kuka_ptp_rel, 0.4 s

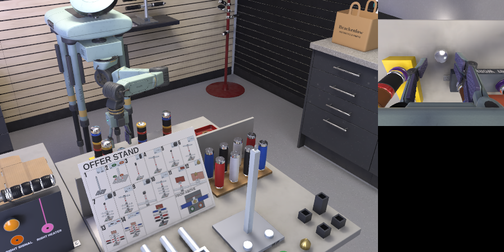R joints -31 100 79 94 79 100 116, 729 -150 60, -1 0 -100, 0 100 0, 61. Torso joints 530. Base. Camera 2045 -603 918, -74 45 -50, 53 85 -1

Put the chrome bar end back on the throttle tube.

PTP_REL {A1 -0.44, A2 -1.57, A3 1.52, A4 1.25, A5 1.43, A6 -1.52, A7 -0.29}
GRIP(52.3)
